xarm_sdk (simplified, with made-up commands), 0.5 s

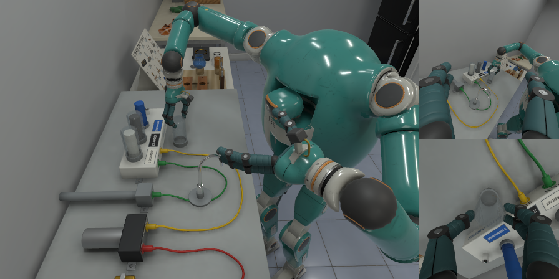R 332 -354 919, 0 1 -100, 95 32 1, 49, tips 0 -34 146, 12 33 147, -12 32 147. L 437 149 1204, 2 -100 -7, -97 -3 25, 126, tips 0 75 145, 12 -74 147, -12 -74 147. Base. Camera 767 467 1554, -45 -64 -63, -81 59 -2
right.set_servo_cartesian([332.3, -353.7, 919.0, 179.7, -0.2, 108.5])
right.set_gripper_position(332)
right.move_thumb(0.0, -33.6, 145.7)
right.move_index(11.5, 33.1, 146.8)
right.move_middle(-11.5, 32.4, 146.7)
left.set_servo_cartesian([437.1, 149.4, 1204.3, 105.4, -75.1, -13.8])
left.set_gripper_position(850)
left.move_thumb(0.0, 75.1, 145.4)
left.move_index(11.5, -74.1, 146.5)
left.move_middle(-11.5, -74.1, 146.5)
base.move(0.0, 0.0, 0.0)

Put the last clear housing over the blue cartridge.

right.set_servo_cartesian([331.9, -372.3, 984.6, 179.7, -0.2, 127.7])
right.set_gripper_position(226)
right.move_thumb(0.0, -20.3, 142.9)
right.move_index(11.5, 21.0, 144.8)
right.move_middle(-11.5, 21.4, 144.7)
left.set_servo_cartesian([437.0, 149.5, 1204.3, 105.4, -75.1, -13.8])
base.move(0.1, 0.1, 0.0)
